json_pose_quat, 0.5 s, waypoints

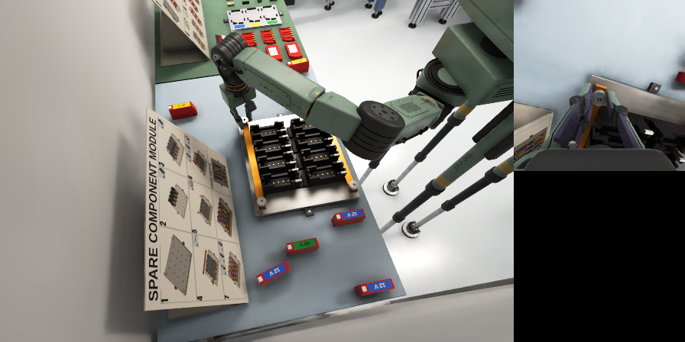R 751 -112 926, -8 -3 -100, -94 -32 8, 23. Base. Camera 805 451 1596, -8 -48 -87, -98 19 -2
{"arm": {"position": [0.751, -0.112, 0.926], "rotation": [0.033, 0.812, -0.583, -0.024], "gripper": 0.023}, "base": [0.000, 0.000, 0.000]}

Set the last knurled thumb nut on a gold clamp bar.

{"arm": {"position": [0.750, -0.111, 0.924], "rotation": [0.035, 0.812, -0.583, -0.027], "gripper": 0.037}}
